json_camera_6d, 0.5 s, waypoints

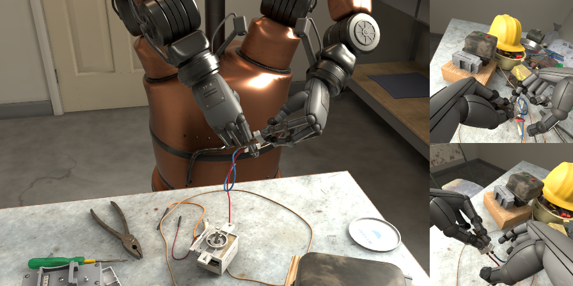R 52 -9 690, 45 58 68, 20 68 -71, 30, tips 12 11 105, 13 70 105, 5 37 62, -8 34 55. L 84 -15 690, -85 48 19, -24 -69 68, 0, tips 13 -34 104, 20 -43 106, 5 -42 105, -8 -36 47. Camera 519, 0 -86 -51
{"right": {"position": [0.052, -0.009, 0.690], "rotation": [0.869, -0.458, -0.187, 0.203, 0.675, -0.709], "gripper": 0.030, "thumb": [0.012, 0.011, 0.105], "index": [0.013, 0.070, 0.105], "middle": [0.005, 0.037, 0.062], "ring": [-0.008, 0.034, 0.055]}, "left": {"position": [0.084, -0.015, 0.690], "rotation": [-0.461, -0.533, -0.709, -0.240, -0.694, 0.678], "gripper": 0.000, "thumb": [0.013, -0.034, 0.104], "index": [0.020, -0.043, 0.106], "middle": [0.005, -0.042, 0.105], "ring": [-0.008, -0.036, 0.047]}}

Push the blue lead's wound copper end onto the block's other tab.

{"right": {"position": [0.052, -0.008, 0.689], "rotation": [0.869, -0.457, -0.188, 0.202, 0.676, -0.709], "gripper": 0.006, "thumb": [0.013, 0.026, 0.105], "index": [0.013, 0.053, 0.106], "middle": [0.005, 0.037, 0.062], "ring": [-0.008, 0.034, 0.055]}, "left": {"position": [0.084, -0.015, 0.690], "rotation": [-0.461, -0.534, -0.709, -0.240, -0.694, 0.678], "gripper": 0.000, "thumb": [0.015, -0.044, 0.101], "index": [0.020, -0.041, 0.104], "middle": [0.004, -0.038, 0.102], "ring": [-0.008, -0.036, 0.047]}}
